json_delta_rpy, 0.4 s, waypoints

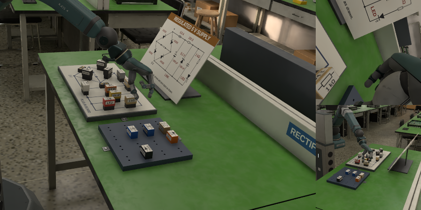R -138 -674 75, -45 -16 -88, 27 -96 3, 19, tips 15 23 124, 15 70 125, 7 44 74. Base. Camera -1409 -562 664, 89 -12 -44, -8 -99 10

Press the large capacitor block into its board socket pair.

{"arm": {"position": {"x": -27.3, "y": -11.1, "z": -0.6}, "rotation": {"roll": 0.6, "pitch": 5.4, "yaw": 3.5}, "thumb": {"thumb_x": 0.5, "thumb_y": 0.0, "thumb_z": 0.1}, "index": {"index_x": -0.1, "index_y": -0.6, "index_z": -0.1}, "middle": {"middle_x": -0.1, "middle_y": -0.4, "middle_z": -0.5}}, "base": {"forward": -0.1, "left": 0.0, "turn_left": 0.0}}
